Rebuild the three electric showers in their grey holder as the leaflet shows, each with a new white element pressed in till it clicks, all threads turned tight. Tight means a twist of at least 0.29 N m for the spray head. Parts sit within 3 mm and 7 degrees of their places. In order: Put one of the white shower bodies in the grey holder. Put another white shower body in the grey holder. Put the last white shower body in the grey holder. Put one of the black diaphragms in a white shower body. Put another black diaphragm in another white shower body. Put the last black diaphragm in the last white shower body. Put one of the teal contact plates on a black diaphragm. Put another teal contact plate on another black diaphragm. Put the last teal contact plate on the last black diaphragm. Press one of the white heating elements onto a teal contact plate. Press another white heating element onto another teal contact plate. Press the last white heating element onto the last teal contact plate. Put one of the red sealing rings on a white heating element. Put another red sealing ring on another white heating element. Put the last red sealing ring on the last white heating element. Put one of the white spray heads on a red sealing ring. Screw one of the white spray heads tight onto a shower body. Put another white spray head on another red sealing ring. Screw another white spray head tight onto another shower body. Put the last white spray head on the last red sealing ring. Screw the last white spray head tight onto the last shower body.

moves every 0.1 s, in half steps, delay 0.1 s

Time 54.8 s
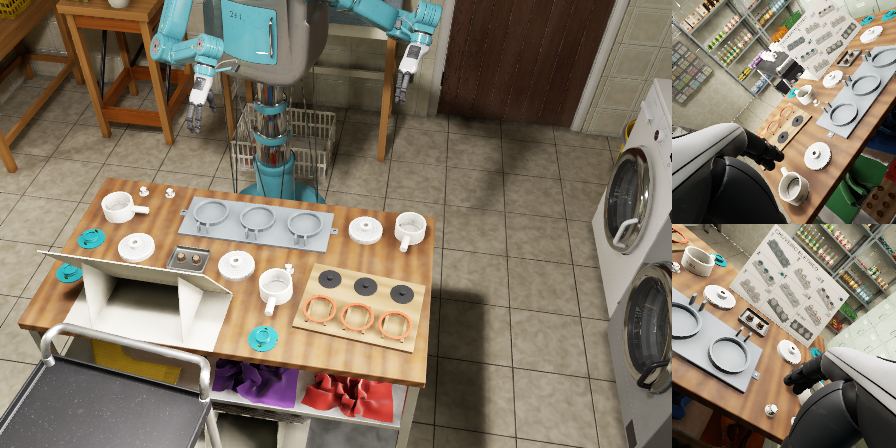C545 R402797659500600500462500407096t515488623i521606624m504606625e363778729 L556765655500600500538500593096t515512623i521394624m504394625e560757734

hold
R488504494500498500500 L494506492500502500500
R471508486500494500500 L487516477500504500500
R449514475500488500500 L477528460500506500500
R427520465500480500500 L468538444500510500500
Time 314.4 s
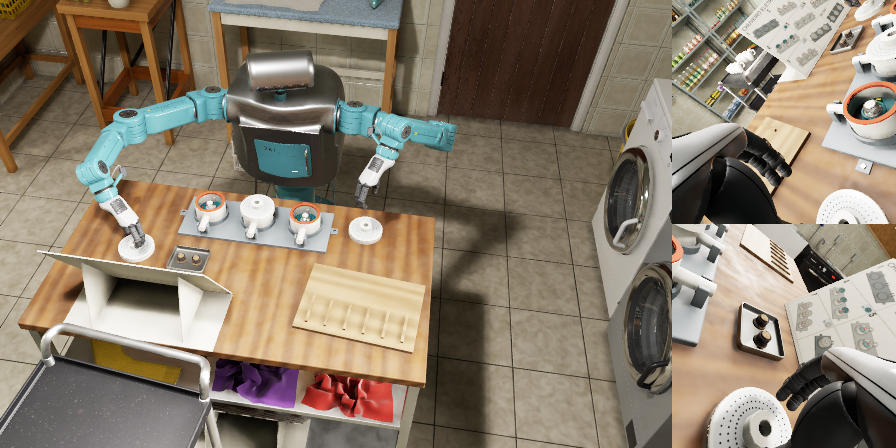C545 R356838569500600500570500429052t515513624i521580625m504580625e343802654 L528814588500600500558500581052t515487624i521420625m504419625e588804649

hold
hold
hold
R500514500
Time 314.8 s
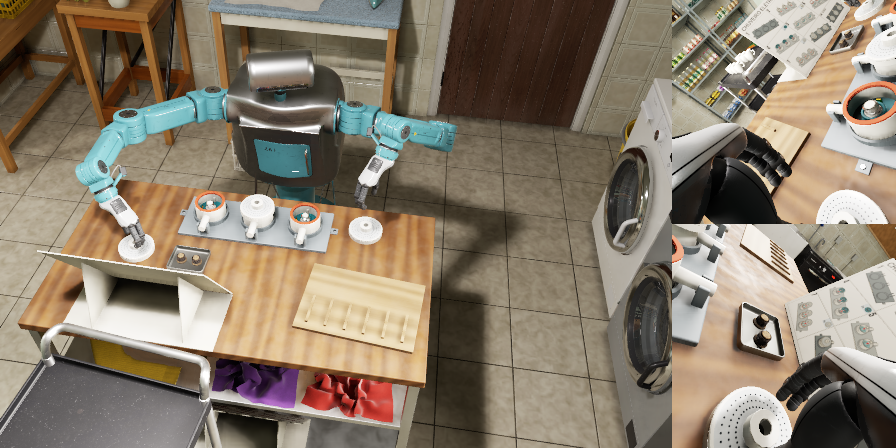C545 R356838570500600500570500429052t515513624i521580625m504580625e343802654 L528814588500600500558500581052t515487624i521420625m504419625e588804649

R500528500
R500530500
R500522500
hold
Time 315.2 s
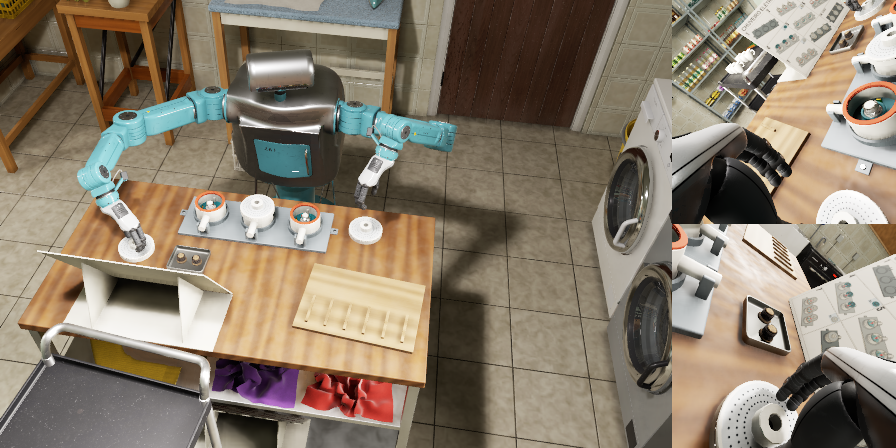C545 R356843570500600500570500429052t515513624i521580625m504580625e343804654 L528814588500600500558500581052t515487624i521420625m504419625e588804649

hold
R500500500
Rt500506500i500494500m500494500
Rt500511500i500489500m500489500
Rt500512500i500488500m500488500
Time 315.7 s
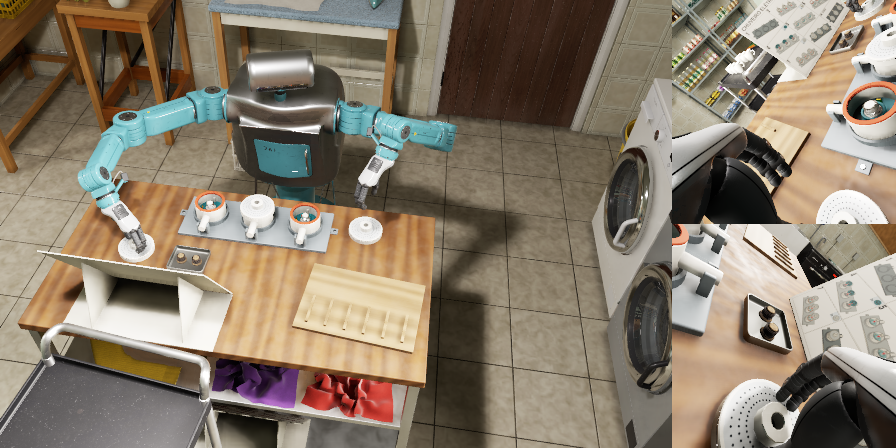C545 R356843570500600500570500429047t515516625i521578626m504578625e342804654 L528814588500600500558500581052t515487624i521420625m504419625e588804649

Rt500511500i500489500m500489500
Rt500500499i500499500m500495500
Rt500506498i500495498m500498499
Rt502521494i499486496m500495497
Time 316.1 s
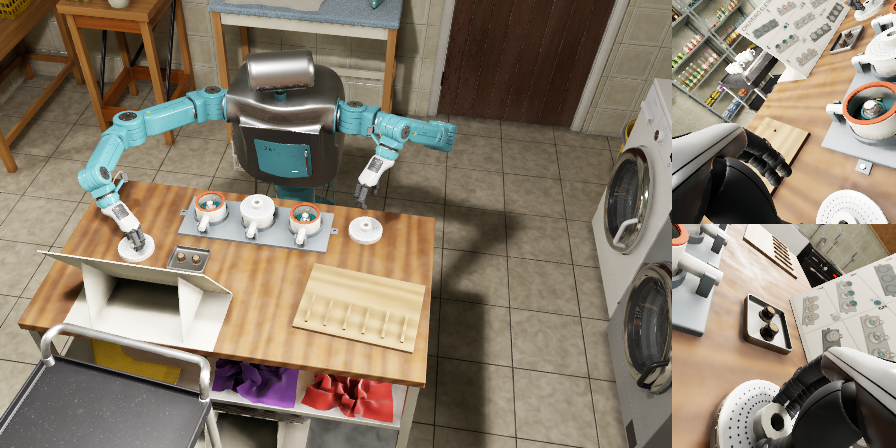C545 R356843569500600500570500429032t515521624i521570626m504568626e342804654 L528814588500600500558500581052t515487624i521420625m504419625e588804649

Rt503534488i499478493m500491496
R500492500502498499500t503534488m500490496
R501478502502494499500i499478492m501489496
R508460504500488500500i499477492
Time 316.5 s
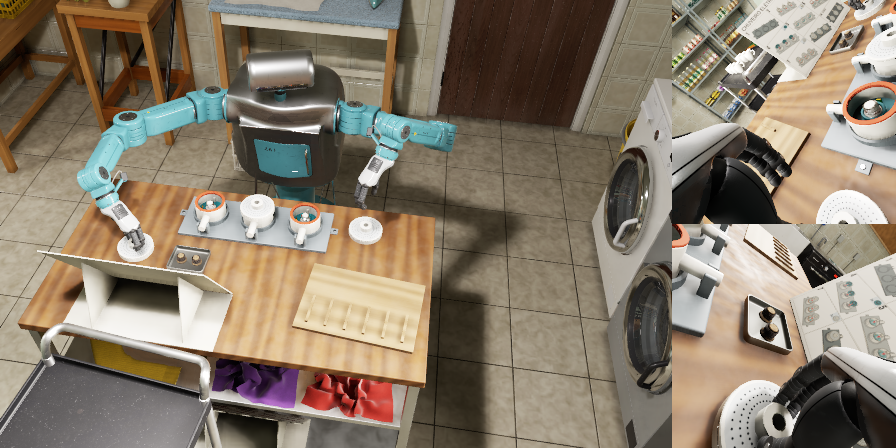C545 R356841570500600501572500430028t515525624i521569625m504568625e343804654 L528814588500600500558500581052t515487624i521420625m504419625e588804649

R517448510498480501500t504533488
R527446518500472500500t504536485i499475491m500487495
R536452524500466500500e512476492
R544460528500464500500e509474496 Le502494503
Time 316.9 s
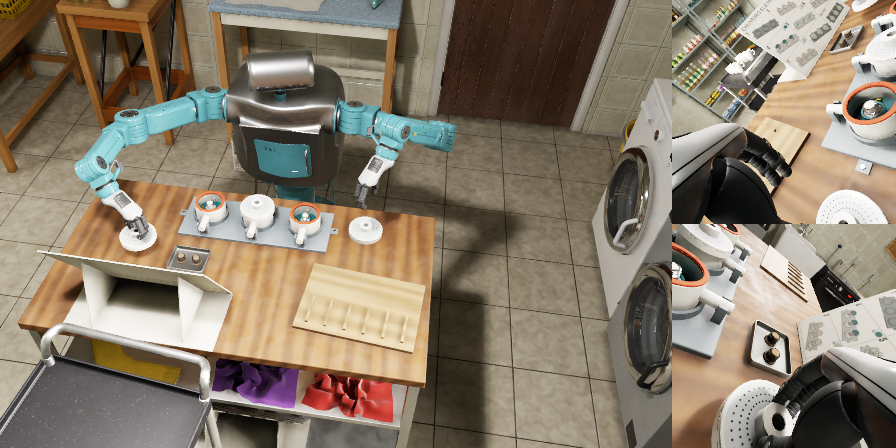C545 R361831573500600500584500445028t515525624i523568625m504568625e346799652 L528814588500600500558500581052t515487624i521420625m504419625e588804649

R546468531500462500500e507486495
R547476533502462499500e507494495
R546482531502462499500e507496493 L500500500
R545482530500462500500e508492494
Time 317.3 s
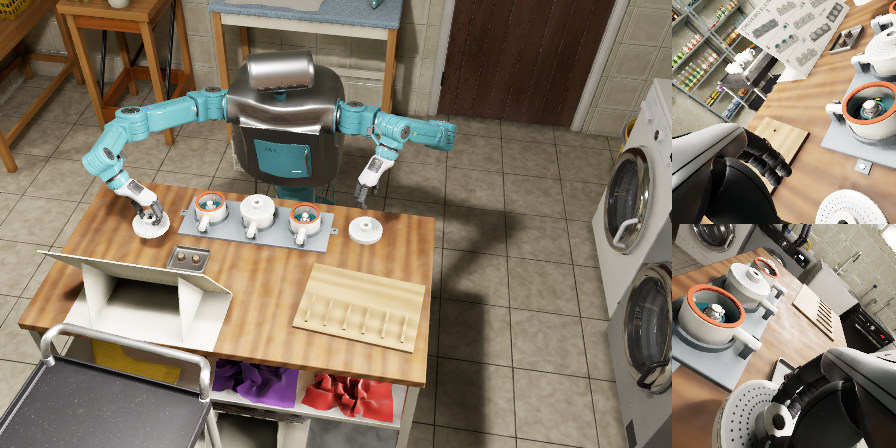C545 R371825580500600500595500470028t515525624i523568625m503568625e347797651 L528814588500600500558500581052t515487624i521420625m504419625e588803649

R546484531500462500500
R545488530500462500500
R545492530502462499500
R545492530502464499500
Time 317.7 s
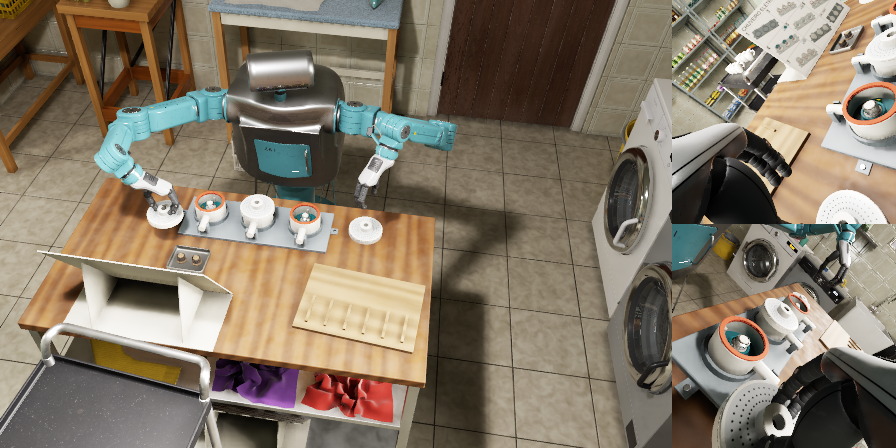C545 R379823585500600499600500494028t515525624i523568625m503568625e348796650 L528814588500600500558500581052t515487624i521420625m504419625e588803649

R546490531500464500500t505536486m501487495
R546490531500462500500
R547490533502462499500e515490487
R550492533502462499500
